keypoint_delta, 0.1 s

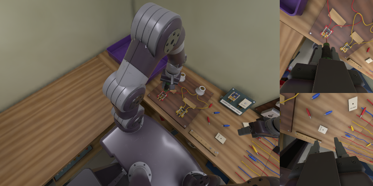R 518 577 94, 1 100 0, 99 -1 -17, 52. L 161 585 365, 0 100 -1, 95 -1 -32, 30. Base. Camera 749, 0 88 48, 100 0 0

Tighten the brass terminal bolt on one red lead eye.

R500500500 L498505499480499489519499516 B500500500
